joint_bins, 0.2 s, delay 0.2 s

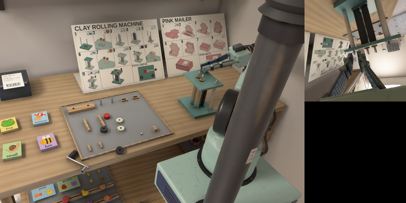R joints 55 74 3 43 50 109 49, 507 -304 177, 28 89 -35, -95 30 0, 16. Torso joints 417. Base. Camera -280 430 698, 70 -43 -57, -47 -88 9

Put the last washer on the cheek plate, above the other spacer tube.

128 128 128 128 128 128 128 21 128 128 128 128
